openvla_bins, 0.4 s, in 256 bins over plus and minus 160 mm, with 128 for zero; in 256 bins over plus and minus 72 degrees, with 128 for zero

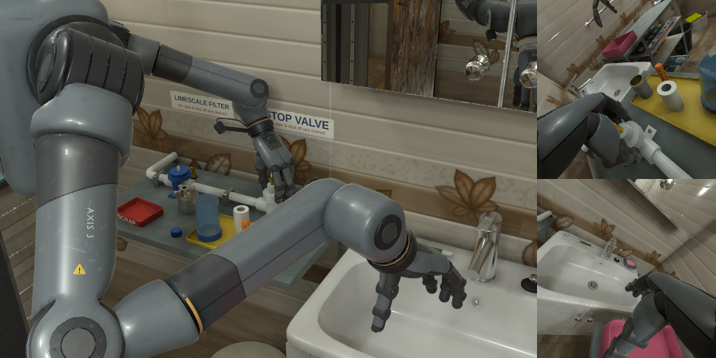R 201 180 913, 4 87 49, 82 -31 48, 96, tips 17 -13 122, 29 106 123, 6 107 125, -18 107 121. L 11 28 1518, 5 87 49, -58 -37 72, 44, tips 17 -17 124, 26 -77 125, 6 -77 124, -13 -41 67. Base. Camera 819, -5 -88 -48

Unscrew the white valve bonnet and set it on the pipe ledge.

128 128 128 128 128 128 255 128 128 128 128 128 128 128 128 128 128 128 128 128 128 128 127 113 120 86 128 120 127 128 132 127 128 132 127 128 128 127 128 128 128
